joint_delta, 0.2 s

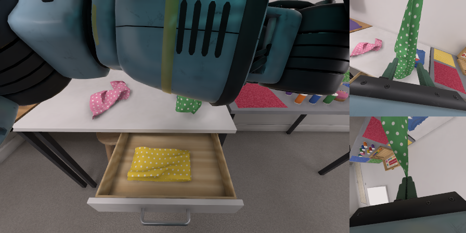R joints 164 -10 -95 42 61 -99 -109, 661 -41 1270, 76 -48 -43, 53 85 0, 2. L joints 150 -8 -92 88 48 -105 101, 568 -88 1081, 91 22 -35, 24 -97 -1, 50. Torso joints 293. Base. Head 0 42. Camera 232 0 1200, 74 0 -67, 0 -100 0

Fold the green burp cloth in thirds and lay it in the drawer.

R500500500500500500500499 B500500500
